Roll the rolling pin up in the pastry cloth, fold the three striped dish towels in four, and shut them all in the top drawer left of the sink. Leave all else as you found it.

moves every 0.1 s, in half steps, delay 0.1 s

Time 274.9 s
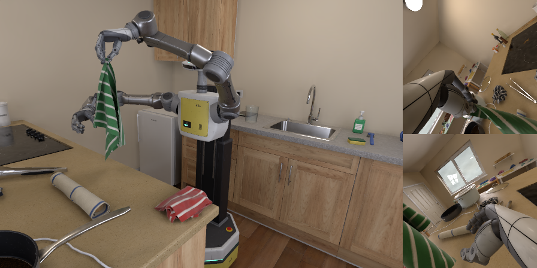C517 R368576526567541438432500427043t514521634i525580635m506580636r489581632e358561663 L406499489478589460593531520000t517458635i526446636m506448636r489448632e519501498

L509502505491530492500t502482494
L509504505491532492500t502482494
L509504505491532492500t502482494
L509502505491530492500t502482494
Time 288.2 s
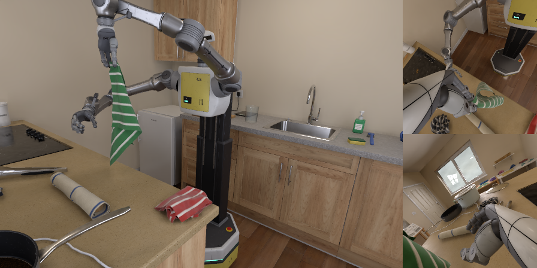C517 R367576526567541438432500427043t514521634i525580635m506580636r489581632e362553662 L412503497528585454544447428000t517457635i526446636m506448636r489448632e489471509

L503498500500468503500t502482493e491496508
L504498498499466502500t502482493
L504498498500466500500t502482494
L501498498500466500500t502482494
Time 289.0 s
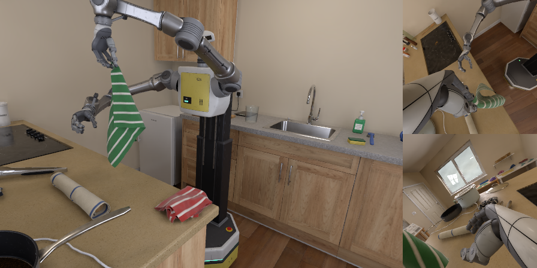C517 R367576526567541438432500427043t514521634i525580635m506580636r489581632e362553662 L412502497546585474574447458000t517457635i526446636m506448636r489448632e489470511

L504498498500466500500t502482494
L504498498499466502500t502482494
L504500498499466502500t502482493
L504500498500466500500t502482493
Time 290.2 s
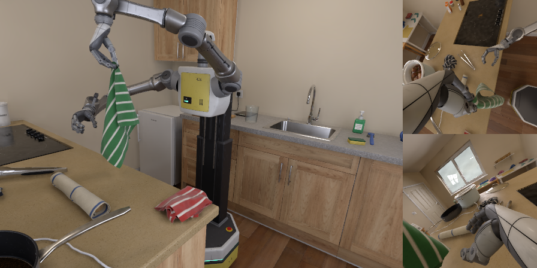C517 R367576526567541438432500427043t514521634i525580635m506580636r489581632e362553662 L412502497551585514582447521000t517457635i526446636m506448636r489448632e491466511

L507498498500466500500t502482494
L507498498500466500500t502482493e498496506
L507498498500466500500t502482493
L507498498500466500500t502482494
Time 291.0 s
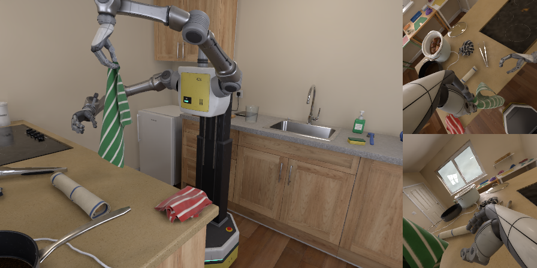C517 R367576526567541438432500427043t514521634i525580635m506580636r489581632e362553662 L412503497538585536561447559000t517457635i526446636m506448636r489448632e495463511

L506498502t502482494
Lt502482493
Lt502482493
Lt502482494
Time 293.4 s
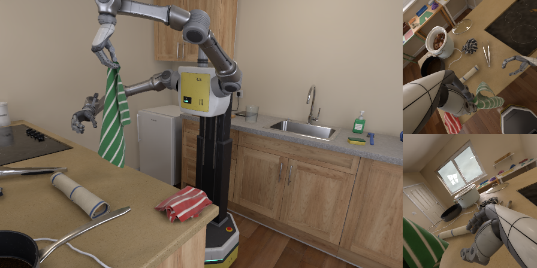C517 R367576526567541438432500427043t514521634i525580635m506580636r489581632e362553662 L412503497536585539558447562000t517457635i526446636m506448636r489448632e496462511

Lt502482494
Lt502482494
Lt502482494
Lt502482494
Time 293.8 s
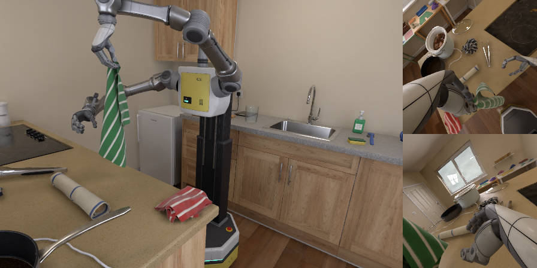C517 R367576526567541438432500427043t514521634i525580635m506580636r489581632e362553662 L412503497536585539558447562000t517457636i526446636m506448636r489448632e496462511

Lt502482493
Lt502482493
Lt502482494
Lt502482494
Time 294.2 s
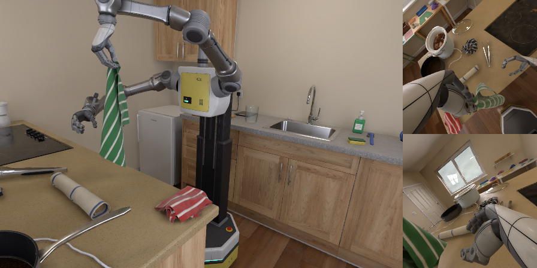C517 R367576526567541438432500427043t514521634i525580635m506580636r489581632e362553662 L412503497536585539558447562000t517457635i526446636m506448636r489448632e496462511

Lt502482494
Lt502482494
Lt502482494
Lt502482494
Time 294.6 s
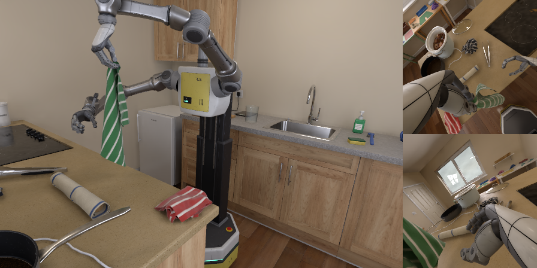C517 R367576526567541438432500427043t514521634i525580635m506580636r489581632e362553662 L412503497536585539558447562000t517457636i526446636m506448636r489448632e496462511

Lt502482494
Lt502482494
Lt502482494
Lt502482493
Lt502482493
Lt502482494
Lt502482494
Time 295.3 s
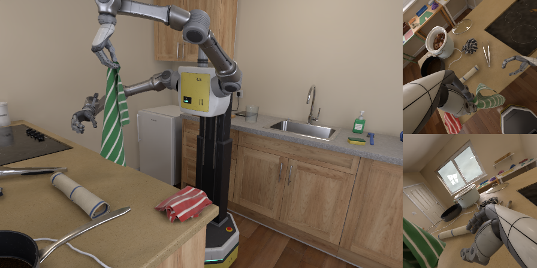C517 R367576526567541438432500427043t514521634i525580635m506580636r489581632e362553662 L412503497536585539558447562000t517457635i526446636m506448636r489448632e496462511

Lt502482494
Lt502482494
Lt502482494
Lt502482494
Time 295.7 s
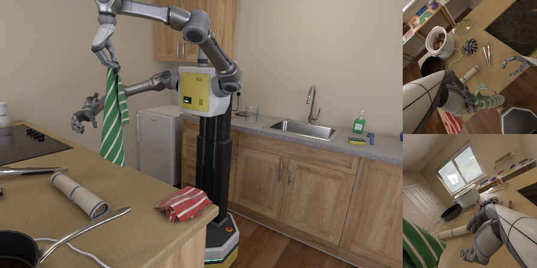C517 R367576526567541438432500427043t514521634i525580635m506580636r489581632e362553662 L412503497536585539558447562000t517457636i526446636m506448636r489448632e496462511

Lt502482494
Lt502482494
Lt502482494
Lt502482493
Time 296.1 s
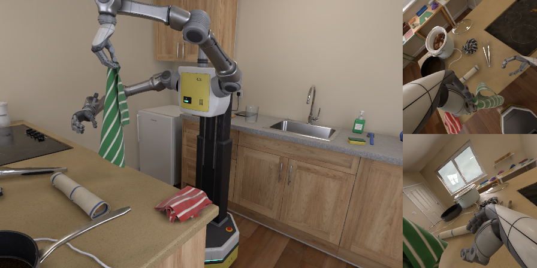C517 R367576526567541438432500427043t514521634i525580635m506580636r489581632e362553662 L412503497536585539558447562000t517457636i526445636m506448636r489448632e496462511

Lt502482493
Lt502482494
Lt502482494
Lt502482494
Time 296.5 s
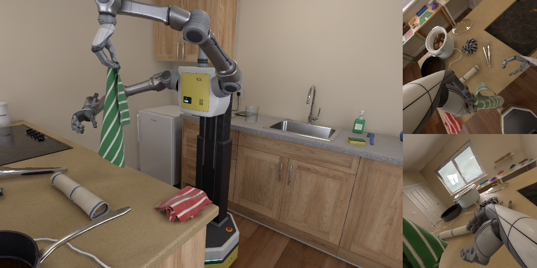C517 R367576526567541438432500427043t514521634i525580635m506580636r489581632e362553662 L412503497536585539558447562000t517457635i526446636m506448636r489448632e496462511

Lt502482494
Lt502482494
Lt502482494
Lt502482494
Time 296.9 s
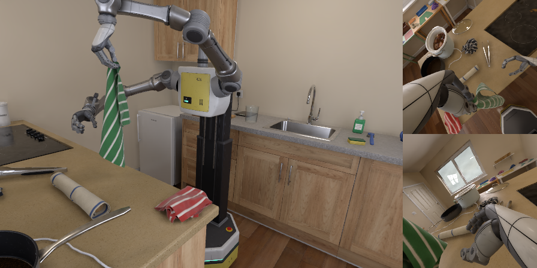C517 R367576526567541438432500427043t514521634i525580635m506580636r489581632e362553662 L412503497536585539558447562000t517457636i526446636m506448636r489448632e496462511

Lt502482494
Lt502482493
Lt502482493
Lt502482494
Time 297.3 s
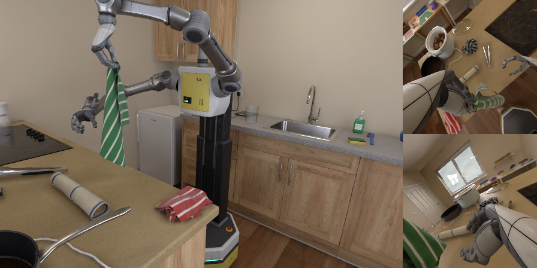C517 R367576526567541438432500427043t514521634i525580635m506580636r489581632e362553662 L412503497536585539558447562000t517457635i526446636m506448636r489448632e496462511

Lt502482494
Lt502482494
Lt502482494
Lt502482494
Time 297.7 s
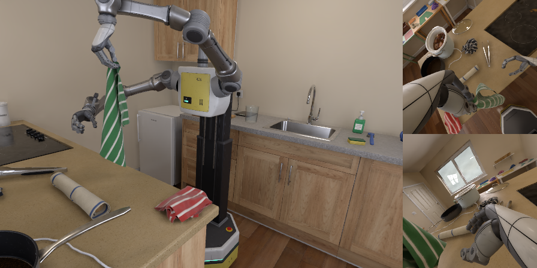C517 R367576526567541438432500427043t514521634i525580635m506580636r489581632e362553662 L412503497536585539558447562000t517457635i526446636m506448636r489448632e496462511

Lt502482494
Lt502482494
R504498498498500499500 L506496500500490500500t502482494
R505500497495502496500 L506492500499478502500t502482494e495494509
R505502497494502495500 L506490500499472502500t502482493e498490511
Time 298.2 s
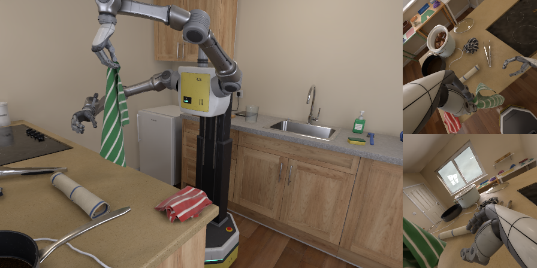C517 R368576526567539437432500427043t514521634i525580635m506580636r489581632e362554662 L412502497535585541554447565000t517457636i526445636m506448636r489448632e496462511

R505502497494502495500e515542492 L507488501499470502500t502482493
R507502492495502493500e516544487 L508490499500468500500t502482493
R508502491495502493500 L508492499500468500500t502482494
R509500489492502493500 L507492498497470500500t502482494
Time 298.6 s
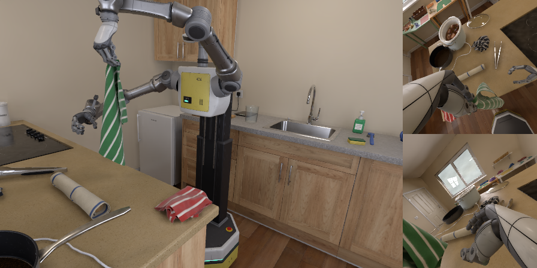C517 R368576525568534435431500428043t514521634i525580635m506580636r489581632e365561662 L413500497524585547538447576000t517457635i526446636m506448636r489448632e497459513

R509500492492502493500 L507492501497470500500t502482494
R509500492494502495500e517540486 L507492501499468502500t502482494
R511500491495502493500e519542482 L507492501500468500500t502482494
R510500488494502492500 L507494501500470500500t502482494
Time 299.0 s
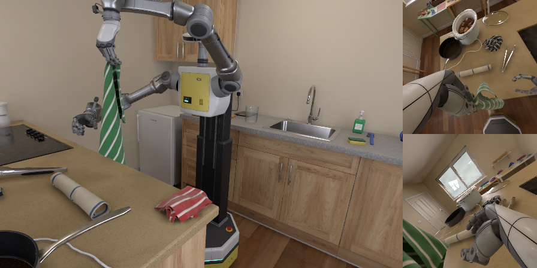C517 R369577522569527433430500429043t514521634i525580635m506580636r489581632e368568660 L413499497512586550520448583000t517457635i526446636m506448636r489448632e499457514

R510500488492502493500 L507496501498470499500t502482493
R513500488492502493500 L508496499497470500500t502482493
R515500486492502493500e522538477 L507494501499468502500t502482494
R516498485492502493500e525540474 L509492502500468500500t502482494
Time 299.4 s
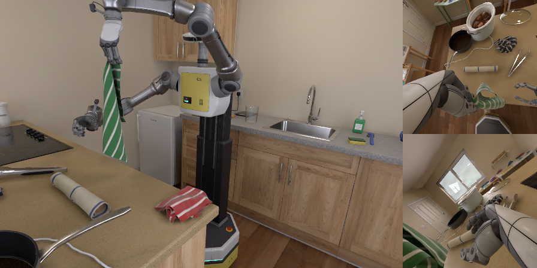C517 R371577520569520431429500430043t514521634i525580635m506580636r489581632e372575657 L413499497501586551500449586000t517457635i526446636m506448636r489448632e500455515

R517498483492502493500e526540473 L509494502498470499500t502482494
R519500482494500495500e525538471 L506496502498470499500t502482493
R519500482494500492500e526538470 L506496502499470502500t502482493e491494513
R520500480494502492500e528536471 L506498502499468502500t502482493
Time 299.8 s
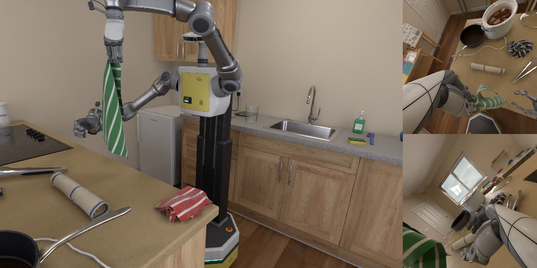C517 R374577516570513429429500430043t514521634i525580635m506580636r489581632e377583653 L413498497489586549480449584000t517457635i526446636m506448636r489448632e500453517

R520500480492502493500e529534470 L507496501498468499500t502482494
R516498485e524526476 L507496501498478499500t502482494
Re512512486 Lt502482494
L504500501500498500500t502482493
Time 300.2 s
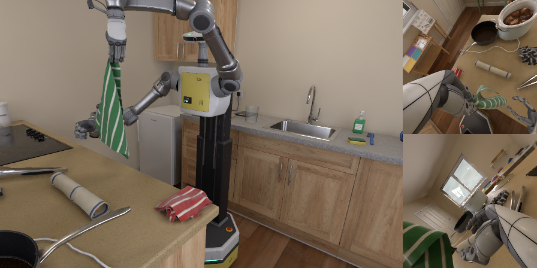C517 R377577512569508428428500430043t514521634i525580635m506580636r489581632e382590648 L413497497480587546465450579000t517457635i526446636m506448636r489448632e501450520

Lt502482493
R504496501498500499500 Lt502482494
R504496501 Lt502482494
R504498501500500500500 Lt502482494
